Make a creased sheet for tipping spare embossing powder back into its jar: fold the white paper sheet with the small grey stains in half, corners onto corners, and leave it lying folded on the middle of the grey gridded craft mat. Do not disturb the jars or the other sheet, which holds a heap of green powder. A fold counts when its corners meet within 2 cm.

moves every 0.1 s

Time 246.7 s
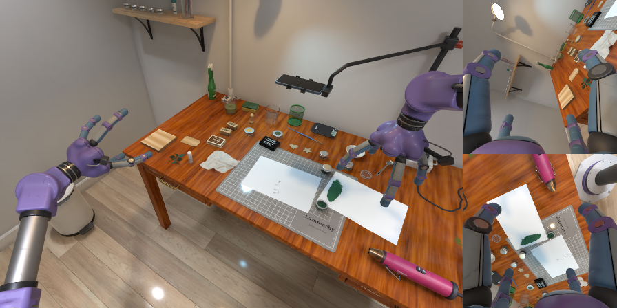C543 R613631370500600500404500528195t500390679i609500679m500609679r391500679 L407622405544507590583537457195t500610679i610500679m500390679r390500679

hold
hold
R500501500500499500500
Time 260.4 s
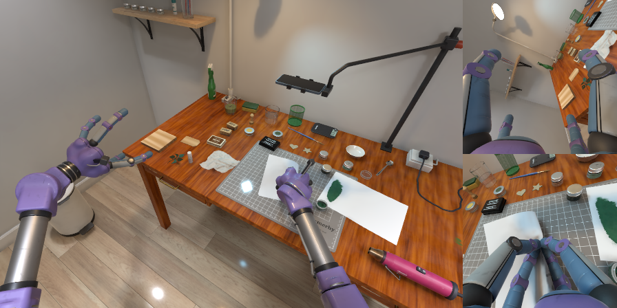C543 R567687411528562573522570432007t500486677i513501679m501513678r488499679 L407622405544507590583537457195t500610679i610500679m500390679r390500679

R501499501493500490500t500468501i528499496m498531498r467501497
R501499501493501490500t500479501i527499500m499526501r471501499
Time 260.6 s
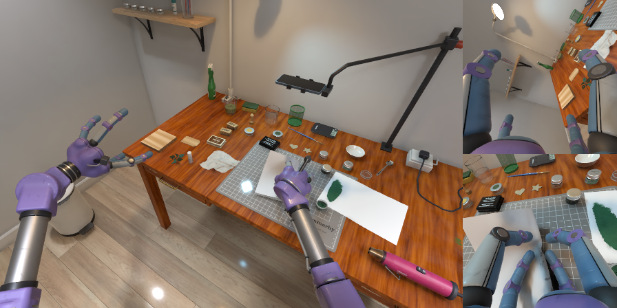C543 R567686411532563570527565429048t500463678i534500677m501530676r465500678 L407622405544507590583537457195t500610679i610500679m500390679r390500679

R502502500493501490500t500494500i511500501r488500500
R502503501494500490500i503500502m499513503r499500501
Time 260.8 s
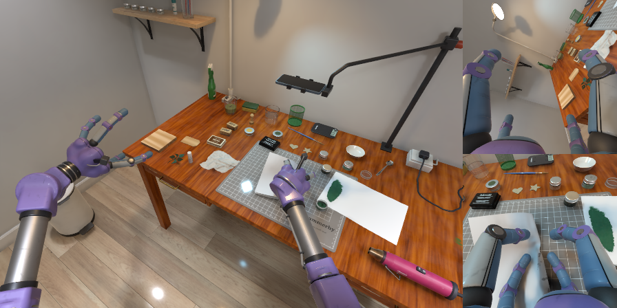C543 R568686411537564567531559426057t500459679i541500678m501536676r458500678 L407622405543507590583537457195t500610679i610500679m500390679r390500679

R502503501494500490500i499500501m498512503
R502502501494500490500
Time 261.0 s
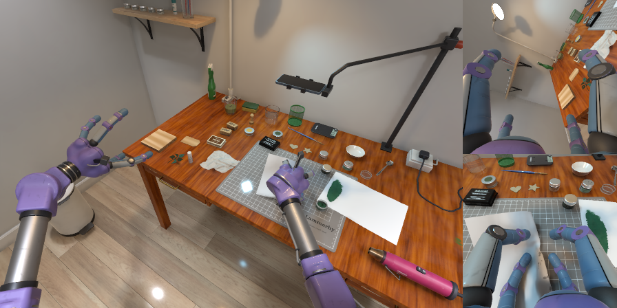C543 R568686412541564565534555424060t500460679i540500679m501540677r460499678 L407622405544507590583537457195t500610679i610500679m500390679r390500679

R502501500m498508503
R503501499499500498500
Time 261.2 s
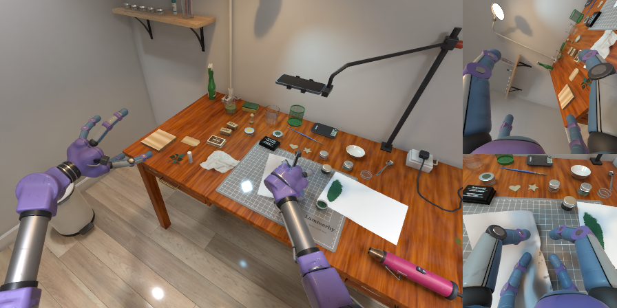C543 R568686412544564563537551422063t500460679i540500679m500543678r461499678 L408622405544507590583536457195t500610679i610500679m500390679r390500679

R505501499m499504502
R505501500m499503502
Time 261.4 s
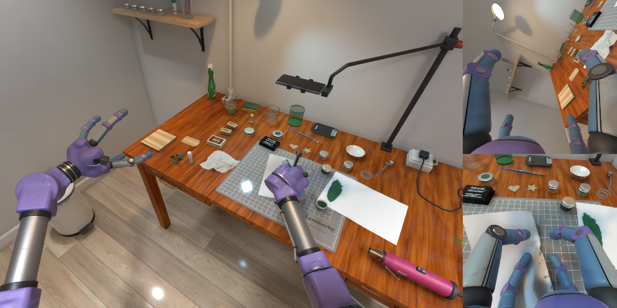C543 R569686412544564563537551422064t500460679i540500679m500544679r461499679 L407622405544507590583537457195t500610679i610500679m500390679r390500679

R505501500m499502502r499501501
R504501500m499501501
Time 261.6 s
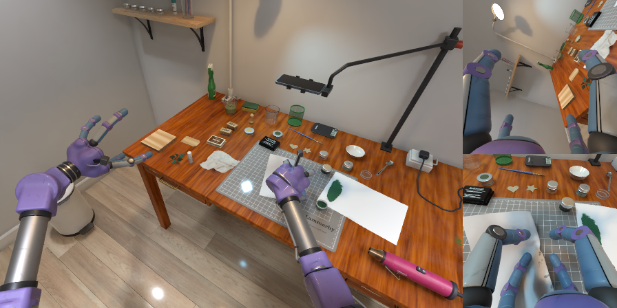C543 R570686412544564563537551422064t500460679i540500679m500544680r460500679 L407622405544507590583537457195t500610679i610500679m500390679r390500679

Rm499500501r500501500
R501501499m500499500
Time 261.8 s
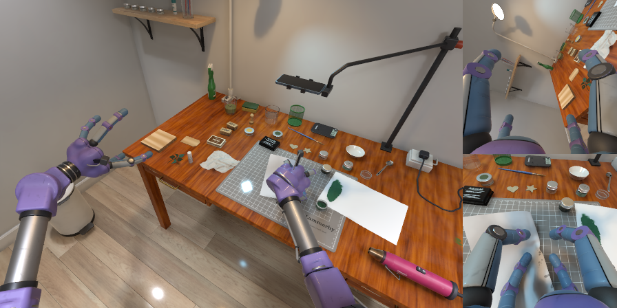C543 R570686412544564563537551422064t500460679i540500679m499543680r461500679 L407622405544507590583537457195t500610679i610500679m500390679r390500679

Rm500499500
Rm500499500
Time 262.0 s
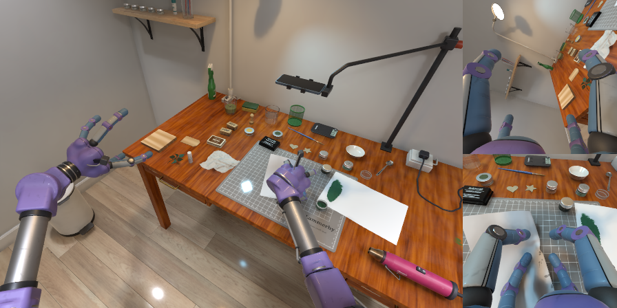C543 R570686412544564563537551422063t500460679i540500679m500542680r461500679 L407622405544507590583537457195t500610679i610500679m500390679r390500679

Rm500499500r499501500
Rm500498499
Rr498501500
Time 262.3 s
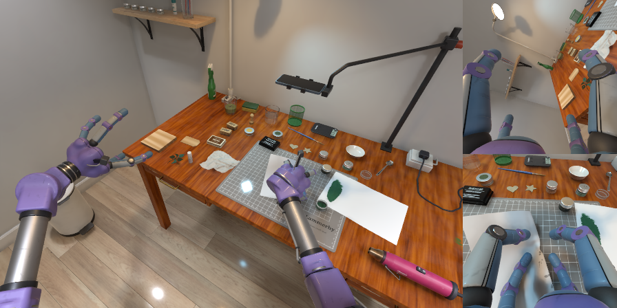C543 R570686412544564563537551422062t500460679i540500679m500542680r461500679 L407622405544507590583537457195t500610679i610500679m500390679r390500679

R500494500m500498499
R500486500
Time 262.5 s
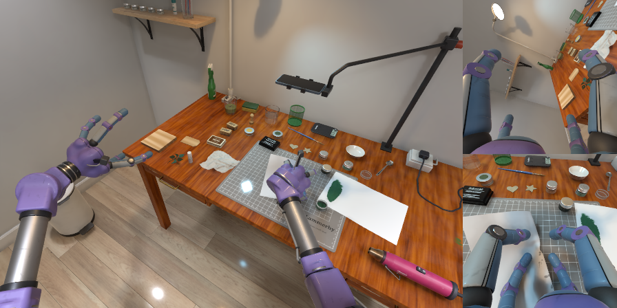C543 R570686411544564563537551422061t500460679i540500679m500541679r461500679 L407622405544507590583537457195t500610679i610500679m500390679r390500679

R500477501r499500500
R499472500r500499500
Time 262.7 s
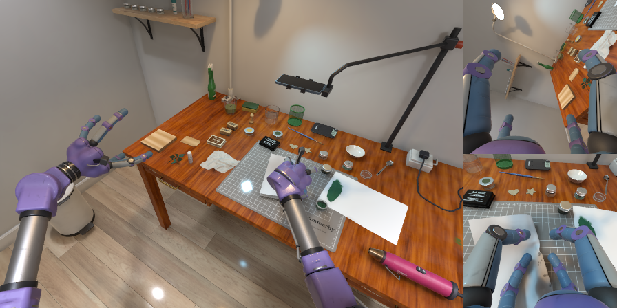C543 R570681411544564563537551422060t500460679i540500679m500540679r459501679 L407622405544507590583537457195t500610679i610500679m500390679r390500679

R490479488r501499500
R479492473501501502500
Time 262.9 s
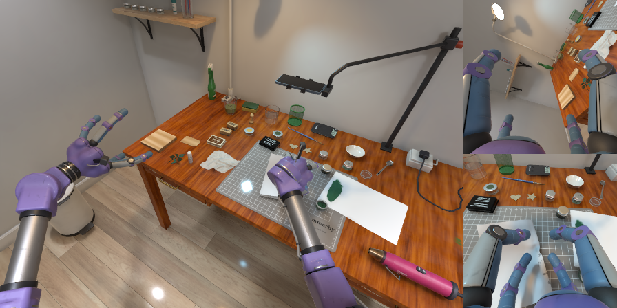C543 R570676411544564563537551422060t500460679i540500679m500540679r459500679 L407622405544507590583537457195t500610679i610500679m500390679r390500679

R472500464502501503500
R471503464502500503500
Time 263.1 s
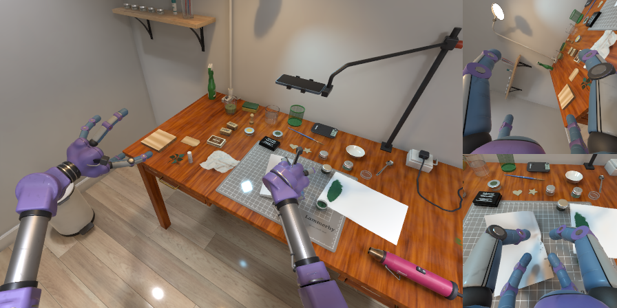C543 R564675404543564563536552423060t500460679i540500679m500540679r460500679 L407622405544507590583537457195t500610679i610500679m500390679r390500679

R480515475
R492531489
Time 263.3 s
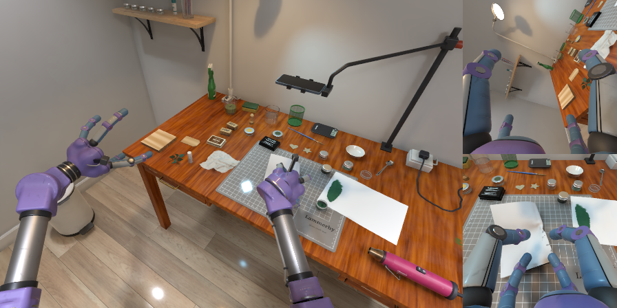C543 R558677396542564564535554423060t500460679i540500679m500540679r460500679 L408622405544507590583537457195t500610679i610500679m500390679r390500679

R499533499
R500523500
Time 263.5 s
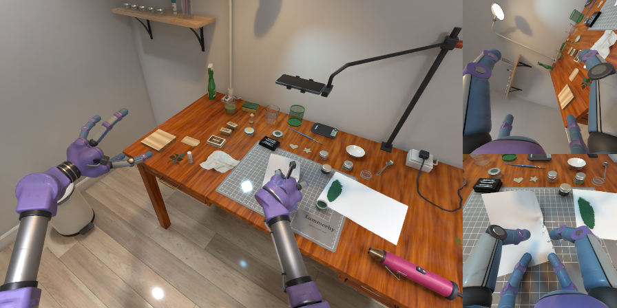C543 R558683396542565564535554423060t500460679i540500679m500540679r460500679 L407622405544507590583537457195t500610679i610500679m500390679r390500679

R500511500
R500504500
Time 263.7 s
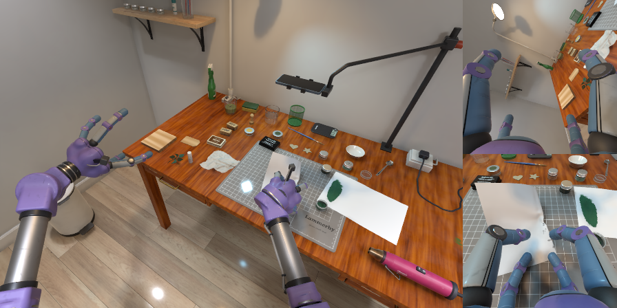C543 R558687396542564564535554423058t500460679i540500679m502538678r462498678 L407622405544507590583537457195t500610679i610500679m500390679r390500679

R500490500m498502501r498502501
R500473501m498503501r497502501
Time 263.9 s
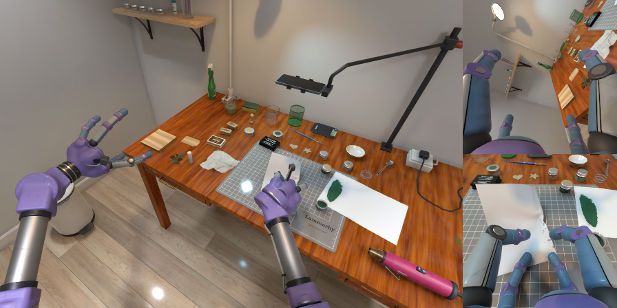C543 R558685396542564564535554423059t500460679i540500679m500539679r461499678 L407622405544507590583537457195t500610679i610500679m500390679r390500679

R503470510
R507482522
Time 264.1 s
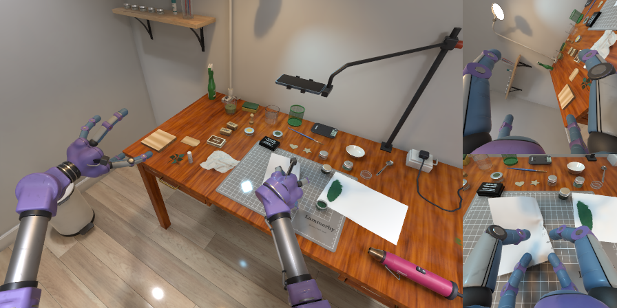C543 R558679397541564564535554423060t500460679i540500679m500540679r460500679 L407622405544507590583537457195t500610679i610500679m500390679r390500679

R509491530m500499500r501500500
R509494530m500499500r501500500
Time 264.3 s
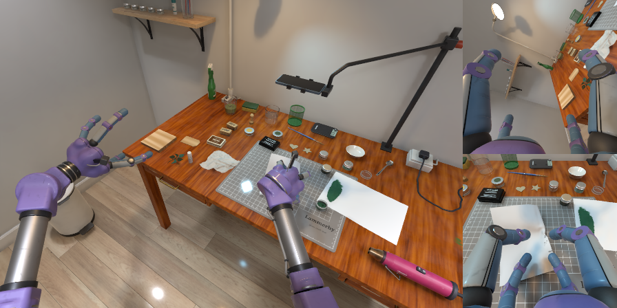C543 R560677404542564564535554423060t500460679i540500679m500540679r460500679 L407622405544507590583537457195t500610679i610500679m500390679r390500679

R506509520
R502528508
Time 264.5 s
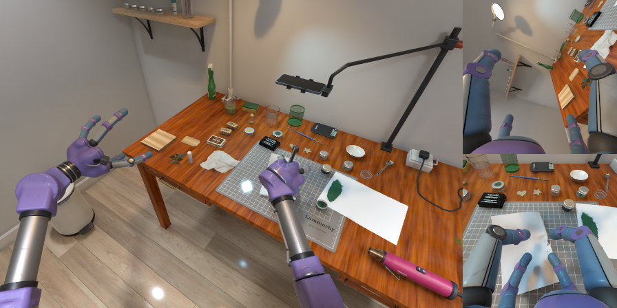C543 R562678409542565564535554423060t500460679i540500679m500539679r461500679 L407622405543507590583537457195t500610679i610500679m500390679r390500679

R500532500
R500523499
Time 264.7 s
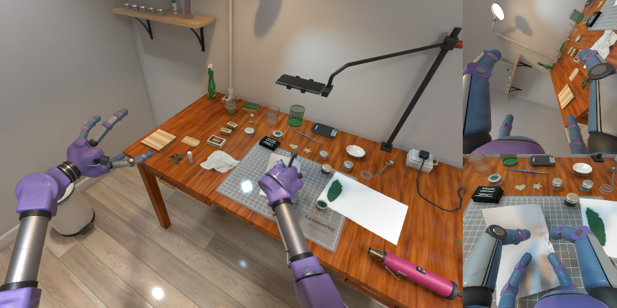C543 R562685409542565564535554423060t500460679i540500679m500539679r461500679 L407622405543507590583537457195t500610679i610500679m500390679r390500679

R500512499
R499504499m499501500r499501500
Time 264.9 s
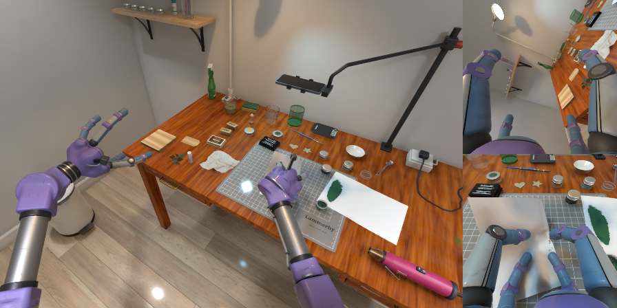C543 R562687409542564564535554423058t500460679i540500679m502538678r463498678 L407622405544507590583537457195t500610679i610500679m500390679r390500679

R500490499m498503501r497502501
R500473500m497503501
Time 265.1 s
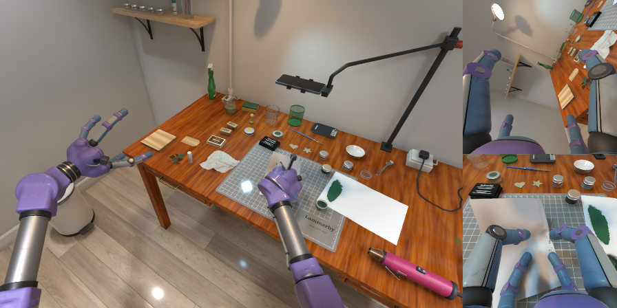C543 R562685409542564564535554423059t500460679i540500679m501539678r461500678 L407622405544507590583536457195t500610679i610500679m500390679r390500679

R503470511
R507482524
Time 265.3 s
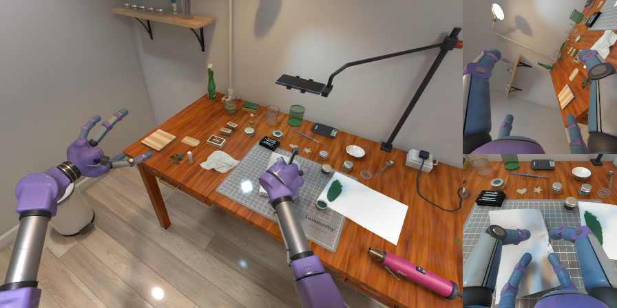C543 R562679411541564564535554423060t500460679i540500679m500540679r460500679 L407622405544507590583537457195t500610679i610500679m500390679r390500679

R510491532
R509494531m501500500
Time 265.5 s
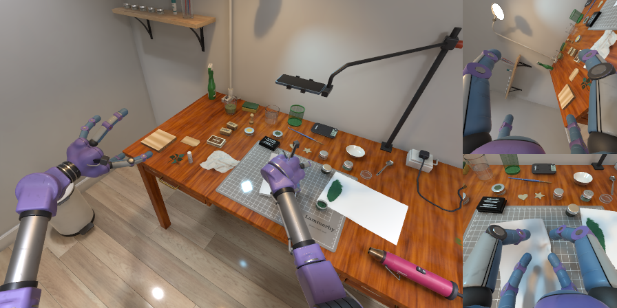C543 R564677417542564564535554423060t500460679i540500679m499540679r460500679 L407622405544507590583537457195t500610679i610500679m500390679r390500679

R506509521
R502528508
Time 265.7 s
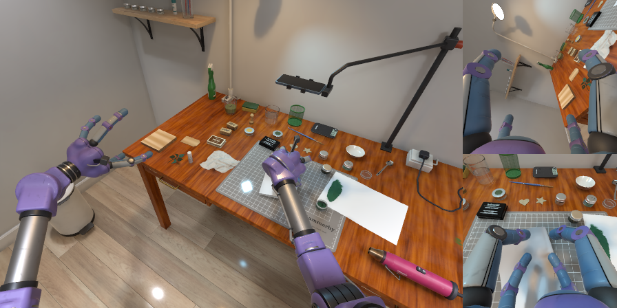C543 R566678422542565564535554423060t500460679i540500679m500540679r460500679 L407622405543507590583537457195t500610679i610500679m500390679r390500679

R500531500
R500523499
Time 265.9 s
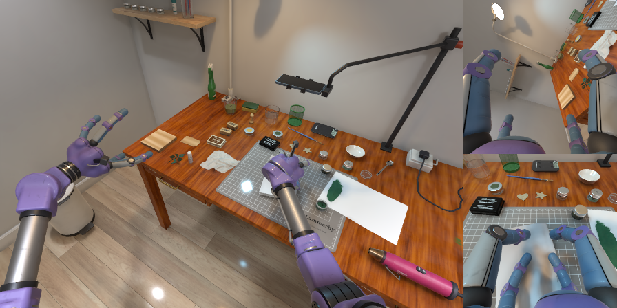C543 R566685423542565564535554423060t500460679i540500679m500540679r460500679 L407622405543507590583537457195t500610679i610500679m500390679r390500679

R500512500
R500505499m498501500r499500500
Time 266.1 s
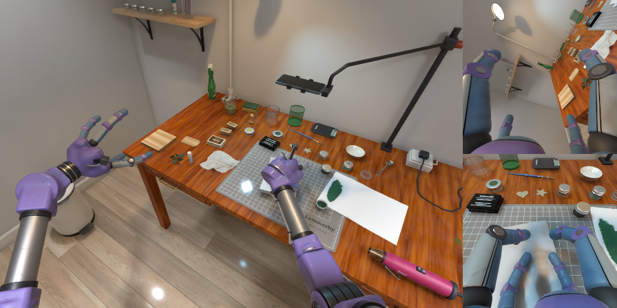C543 R566687423542564564535554423059t500460679i540500679m503539678r462499678 L407622405544507590583537457195t500610679i610500679m500390679r390500679

R500490499r498502501
R500473500m496502501r497502501
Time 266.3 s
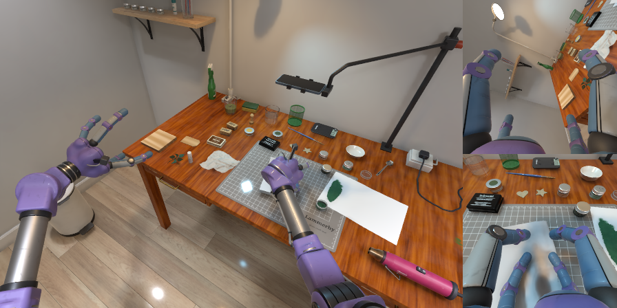C543 R566686423542565564535554423059t500460679i540500679m502538678r462498678 L407622405544507590583537457195t500610679i610500679m500390679r390500679

R503470511
R507482524m500500501r499500500
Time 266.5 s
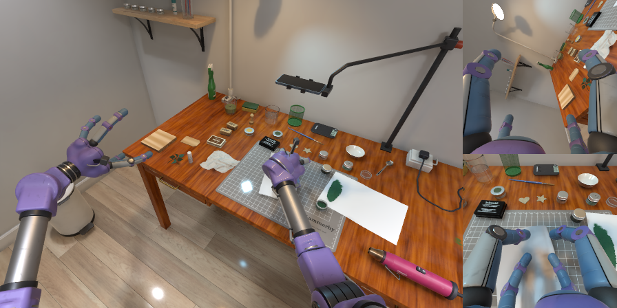C543 R566678424541564564535554423061t500460679i540500679m499540679r460500679 L407622405544507590583537457195t500610679i610500679m500390679r390500679

R510492531m501500500r501500500
R509494531r501500500
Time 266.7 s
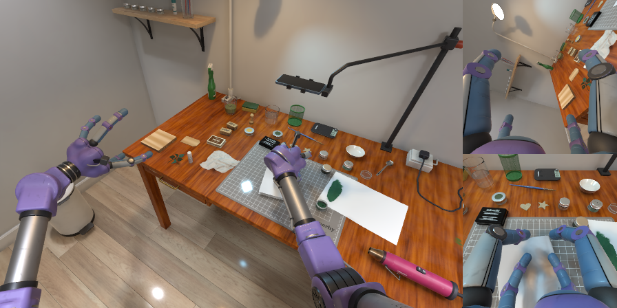C543 R568677431542564564535554423060t500460679i540500679m500540679r460500679 L407622405544507590583537457195t500610679i610500679m500390679r390500679

R506509521
R502528509
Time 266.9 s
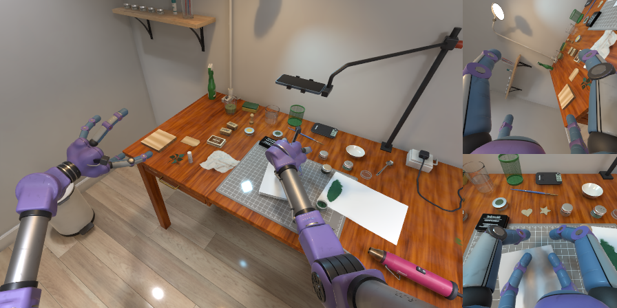C543 R570677436542564564535554423060t500460679i540500679m500540679r461500679 L407622405543507590583537457195t500610679i610500679m500390679r390500679

R500532500
R499522499
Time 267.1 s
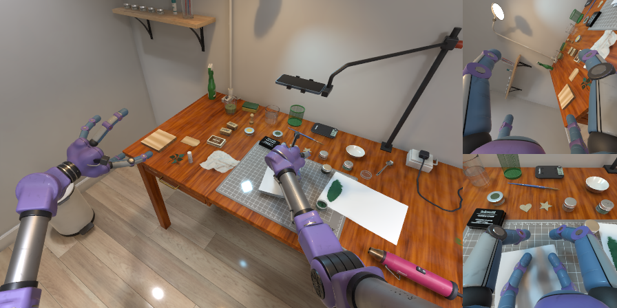C543 R570685436542565564535554423060t500460679i540500679m500540679r461500679 L407622405543507590583537457195t500610679i610500679m500390679r390500679

R499512499
R499505499
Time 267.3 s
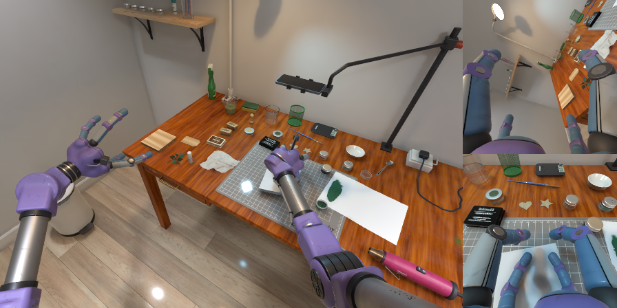C543 R570687437542564564535554423059t500460679i540500679m502539678r462499678 L407622405544507590583537457195t500610679i610500679m500390679r390500679

R500490499r497501501
R500473499m497502501
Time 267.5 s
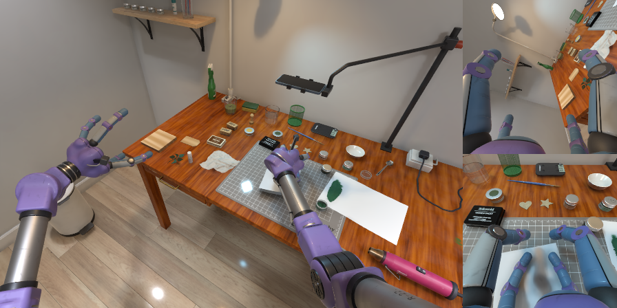C543 R570686436542564564535554423059t500460679i540500679m502539679r462499678 L407622405544507590583537457195t500610679i610500679m500390679r390500679

R500473500
R500488500
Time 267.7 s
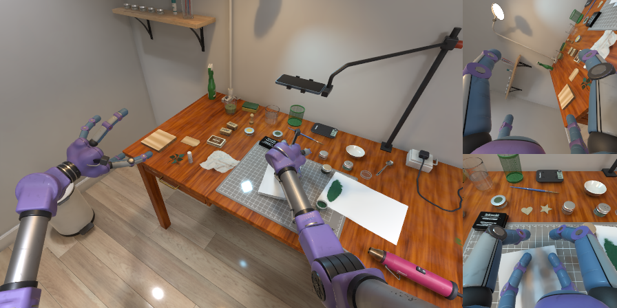C543 R570679436541564564535554423060t500460679i540500679m500540679r460500679 L407622405544507590583537457195t500610679i610500679m500390679r390500679

Rm500500499r501500500
hold
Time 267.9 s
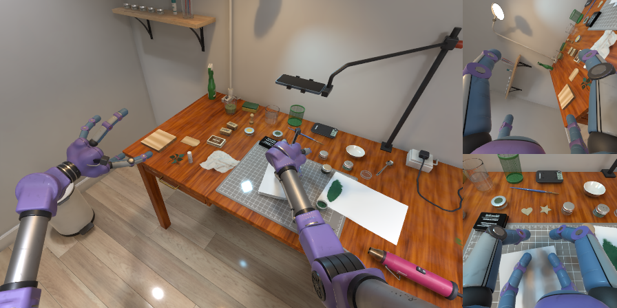C543 R570678436542564564535554423060t500460679i540500679m500540679r460500679 L407622405544507590583537457195t500610679i610500679m500390679r390500679

hold
hold
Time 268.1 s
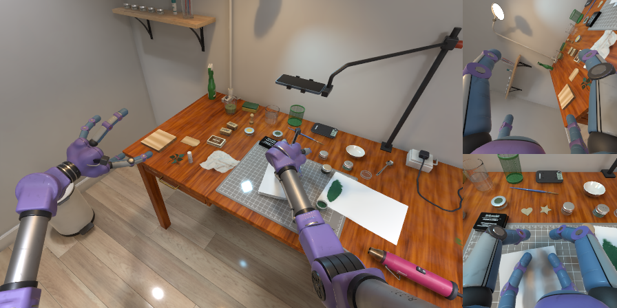C543 R570678436542564564535554423060t500460679i540500679m500540678r461500679 L407622405544507590583537457195t500610679i610500679m500390679r390500679

R504482495t500489500i511500500m500511501r488500500
R510464488t500480500i520500500m500520501r479500500
